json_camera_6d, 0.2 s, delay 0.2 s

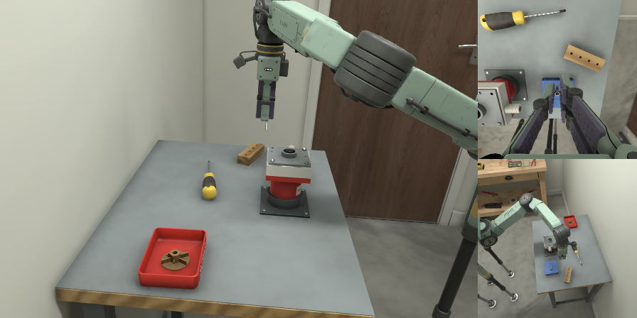R 66 -116 978, -5 90 43, 8 -43 90, 8. Base. Camera 473, 4 -90 -43
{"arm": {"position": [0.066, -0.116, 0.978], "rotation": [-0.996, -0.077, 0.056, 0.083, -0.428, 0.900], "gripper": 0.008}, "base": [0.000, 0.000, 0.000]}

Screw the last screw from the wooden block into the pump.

{"arm": {"position": [0.074, -0.111, 0.886], "rotation": [-0.697, 0.284, -0.659, -0.716, -0.322, 0.619], "gripper": 0.005}, "base": [0.000, 0.000, 0.000]}
